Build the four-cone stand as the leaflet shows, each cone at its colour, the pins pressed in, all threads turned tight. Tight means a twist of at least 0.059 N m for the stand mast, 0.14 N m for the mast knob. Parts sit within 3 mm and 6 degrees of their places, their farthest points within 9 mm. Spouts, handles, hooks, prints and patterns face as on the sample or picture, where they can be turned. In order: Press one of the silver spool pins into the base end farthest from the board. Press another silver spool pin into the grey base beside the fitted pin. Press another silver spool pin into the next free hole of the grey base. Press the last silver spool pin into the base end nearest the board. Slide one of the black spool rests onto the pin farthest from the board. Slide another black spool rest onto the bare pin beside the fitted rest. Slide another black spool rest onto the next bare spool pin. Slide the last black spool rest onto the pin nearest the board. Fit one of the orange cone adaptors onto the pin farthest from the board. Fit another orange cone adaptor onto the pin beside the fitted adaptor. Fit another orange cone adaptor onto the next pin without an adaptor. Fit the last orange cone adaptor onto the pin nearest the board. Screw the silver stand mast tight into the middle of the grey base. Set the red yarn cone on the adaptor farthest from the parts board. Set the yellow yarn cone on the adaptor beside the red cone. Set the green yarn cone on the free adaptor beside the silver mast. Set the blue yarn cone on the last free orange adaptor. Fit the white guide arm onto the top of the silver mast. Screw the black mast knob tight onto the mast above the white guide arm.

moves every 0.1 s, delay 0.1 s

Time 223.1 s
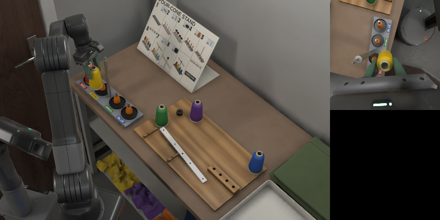C549 R435820579517598488445499416045e422727503

R508511531501505500500
R506513516
R504508505
R502502500500500500500
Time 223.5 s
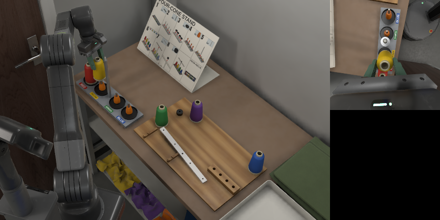C549 R438825591516598488441500419045e423733512

hold
hold
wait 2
R501499497
hold
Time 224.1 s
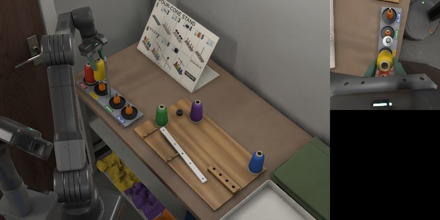C549 R438826591516598488441500419045e423733512

hold
hold
R501503499
R501506499
R500508499
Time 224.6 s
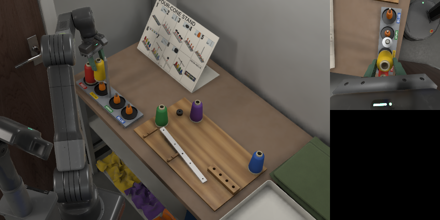C549 R438827590516598488441500419045e423734512

R500508499
R500508499
R501508499
R501511499
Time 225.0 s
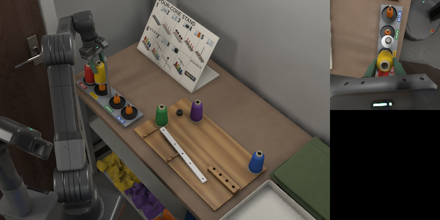C549 R438831590516598488441500419045e423735514

R500515498
R500518499
R500519499
R500518499
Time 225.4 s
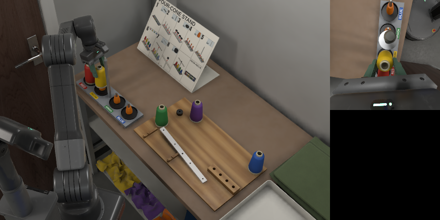C549 R438838590516598488441500419045e422737516

R500516499
R500513499
R501509499
R501504499
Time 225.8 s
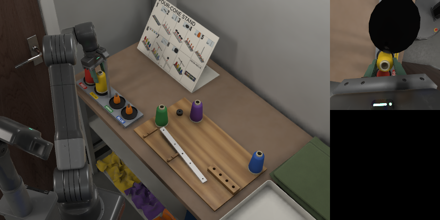C549 R438845590516598488441500419045e422739519

hold
hold
R500500499500500500518
hold
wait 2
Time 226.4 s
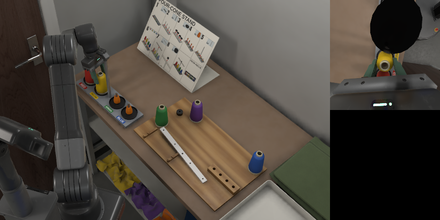C549 R438845590516598488441500419053e422740519

hold
hold
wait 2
R501490499
R501479499
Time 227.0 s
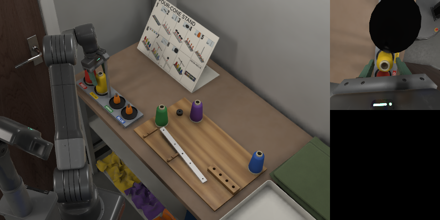C549 R438844590516598488441500419063e422739519

R501468498501497500500
R501462497500494500500
R504463493500488500500
R508468489500484500500
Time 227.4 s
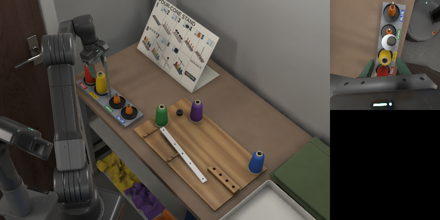C549 R439830589517598490449500414063e423733512

R514472485500482500500
R518476483500481500500
R522481483500481500500
R526486483500482500500
